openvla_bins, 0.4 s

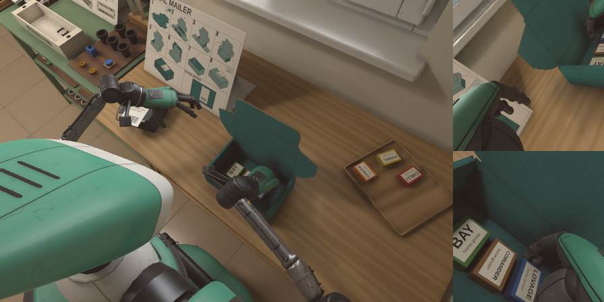R 102 112 914, 18 50 85, 63 -72 30, 69, tips 15 4 125, 24 87 126, 7 88 126, -10 41 66, -22 40 58. L -148 -98 939, 26 45 86, -93 34 11, 96, tips 16 3 124, 21 -98 126, 0 -119 121, -12 -99 122, -28 -98 106. Base. Camera 870, -9 -50 -86

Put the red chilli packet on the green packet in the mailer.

129 111 76 126 129 130 183 128 130 128 127 129 127 128 128 127 128 128 128 128 128 128 128 128 128 128 128 128 255 128 128 128 128 128 128 128 128 128 128 128 128 128 128 128 128 128 128
